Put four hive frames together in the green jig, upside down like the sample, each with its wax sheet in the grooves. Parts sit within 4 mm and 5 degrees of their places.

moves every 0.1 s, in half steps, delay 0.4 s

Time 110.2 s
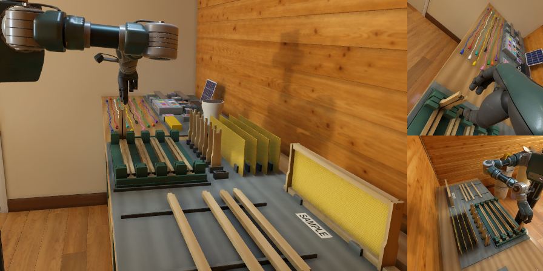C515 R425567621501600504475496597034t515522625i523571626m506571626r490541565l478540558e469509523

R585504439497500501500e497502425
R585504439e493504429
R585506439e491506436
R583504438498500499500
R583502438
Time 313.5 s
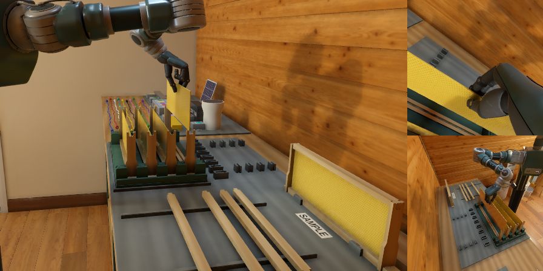C515 R477551589506600505596493526000t516540624i524553626m506553625r489543556l478542551e486489507

R498492493
R497488495
R498490493502500501500
R498496493504500501500
R500500494504500501500
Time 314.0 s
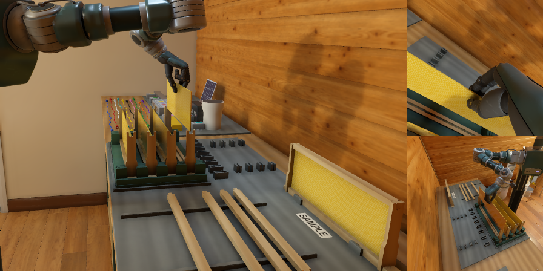C515 R477551588506600505596493526000t515540625i524553626m506553625r489543556l478542551e486489505

R499500496504500499500
hold
hold
R496498499
hold
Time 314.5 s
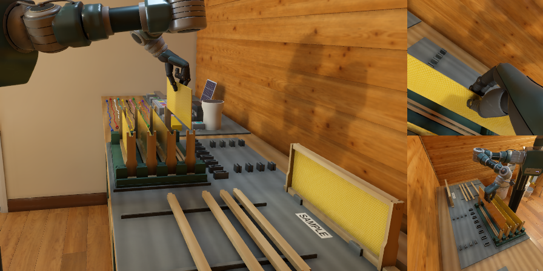C515 R478550586505600507596493526000t515540625i524553626m506553625r489543556l478542551e486490502

R497500497
R497506495501500503500
R497512495501502503500
R497514495
R496514499
R496510499
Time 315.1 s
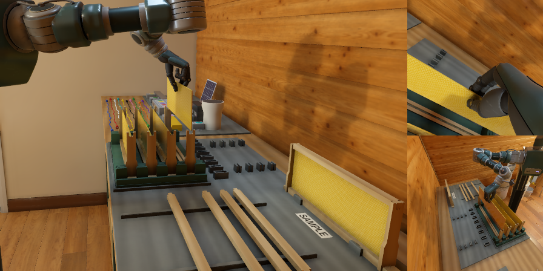C515 R478550586506599508596492526000t515540625i524553626m506553625r489543556l478542551e487490501

hold
hold
hold
R498506499t500513495i498493497m499494497
R498518499t500512496i498494498m499495498
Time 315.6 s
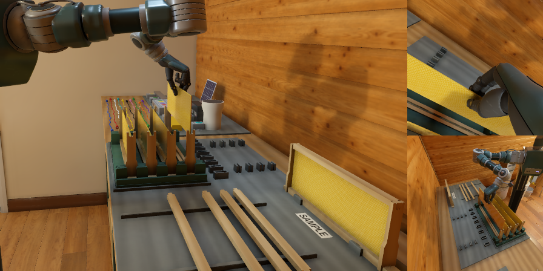C515 R478553586504600509597494525000t515540625i524553626m506553625r489543556l478542551e487491501

R496538499t500511496
R496552499t500510497m500496498
R496560499t500509497i499494498e500512513
R498560499
R498550499t500509497i499495498
R496538499
